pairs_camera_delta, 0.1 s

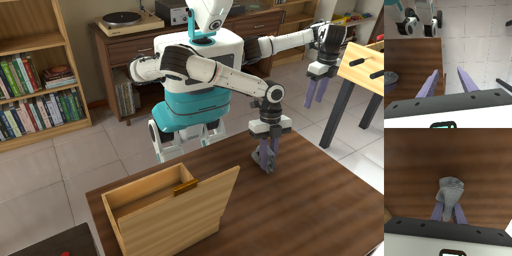R 260 125 944, 7 91 40, 96 -17 23, 22. L 467 -102 1065, 0 79 61, 81 -36 47, 60. Base. Camera 718, 0 -79 -62

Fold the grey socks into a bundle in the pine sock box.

R: position x=-9 y=-28 z=-28 rotation rx=+0.1 ry=+0.1 rz=+0.1 grip=-10 | L: position x=+0 y=+0 z=+0 | base forward=+0 left=+0 turn_left=+0.0
